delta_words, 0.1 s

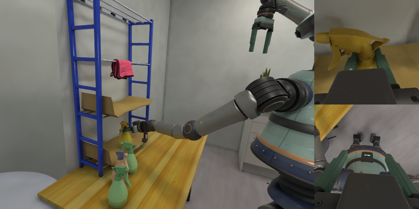R 481 -112 812, 0 100 0, 94 0 33, 80. L -190 405 972, -81 35 47, 50 -1 86, 31. Camera 1313, 1 22 97, 100 -6 0

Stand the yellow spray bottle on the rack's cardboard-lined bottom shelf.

R right 0 L down 7 near 1 tipaway 0 close 31
